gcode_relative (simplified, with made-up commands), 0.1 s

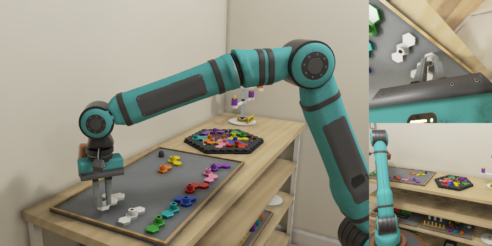R 813 239 58, 0 0 -100, 82 57 0, 18. Camera 433 1058 511, 18 -95 -26, -98 -19 0

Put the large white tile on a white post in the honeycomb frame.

G91 G1 X0.3 Y-0.1 Z4.5 A0.0 B0.0 C0.0 S0.0
